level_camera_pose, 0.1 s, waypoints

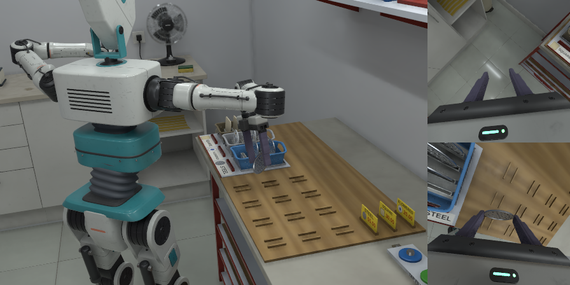R 114 738 1601, 14 97 -20, 49 -24 -83, 84. L -439 625 2113, 18 91 38, 90 0 -44, 60. Base. Camera 1665, -3 38 92, 100 7 0
R529684650514597480549476417084 L390656778518591538590500456060 B500500500

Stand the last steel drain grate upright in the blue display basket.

R519677689547588496528481406072 L390656778519590539590500456060
